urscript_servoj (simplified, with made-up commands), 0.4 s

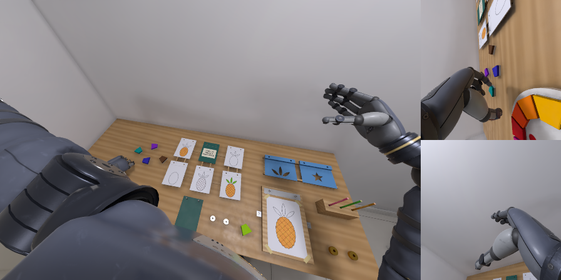R joints 27 25 -7 120 -103 51 -121, 512 -70 505, -4 100 -4, 99 5 15, 96, tips 15 -12 123, 21 106 124, 4 106 125, -13 107 122, -28 104 102. L joints 16 97 -110 101 -78 -57 120, 185 599 63, 31 57 -76, -87 49 0, 38, tips 15 -10 124, 16 -83 126, 6 -44 73, -10 -40 63, -21 -39 58. Torso joints 775. Base. Camera 115 39 720, 53 32 -79, 51 -86 0
right: servoj([0.4763, 0.4355, -0.1307, 2.1012, -1.8012, 0.8941, -2.1069])
right: rq_move(0)
right: set_thumb([0.015, -0.012, 0.123])
right: set_index([0.021, 0.106, 0.124])
right: set_middle([0.004, 0.106, 0.125])
right: set_ring([-0.013, 0.107, 0.122])
right: set_little([-0.028, 0.104, 0.102])
left: servoj([0.2839, 1.6854, -1.9223, 1.7612, -1.3640, -0.9924, 2.1025])
left: rq_move(154)
left: set_thumb([0.015, -0.010, 0.124])
left: set_index([0.016, -0.083, 0.126])
left: set_middle([0.006, -0.044, 0.073])
left: set_ring([-0.010, -0.040, 0.063])
left: set_little([-0.021, -0.039, 0.058])
set_torso([0.775])
set_base([0.000, 0.000, 0.0000])

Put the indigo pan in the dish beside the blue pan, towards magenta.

right: servoj([0.4790, 0.4360, -0.1307, 2.1017, -1.8020, 0.8954, -2.1036])
left: servoj([0.3864, 1.6299, -1.8165, 1.5644, -1.9835, -0.8027, 2.3353])
left: set_thumb([0.015, -0.011, 0.124])
left: set_ring([-0.010, -0.040, 0.065])
left: set_little([-0.021, -0.039, 0.059])
set_torso([0.774])
set_base([0.000, 0.000, -0.0004])
